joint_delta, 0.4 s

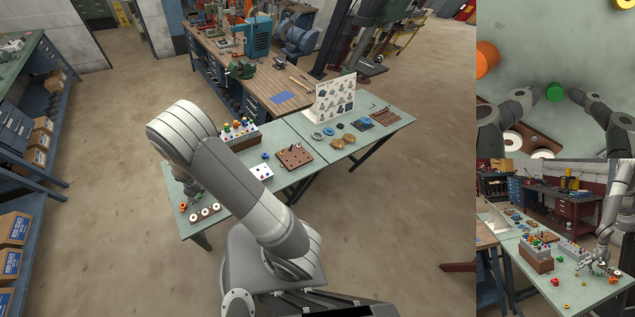R joints -54 42 -9 116 5 24 61, 394 335 25, 4 -2 -100, 87 -50 4, 33, tips 0 -29 176, 30 125 157, 0 27 178, -30 125 157. Torso joints 866. Base. Camera 13 150 866, 59 -6 -81, -9 -100 0

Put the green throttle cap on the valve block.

R497499498500499501501484t500508500i500500500m500490500r500500500 B500500500
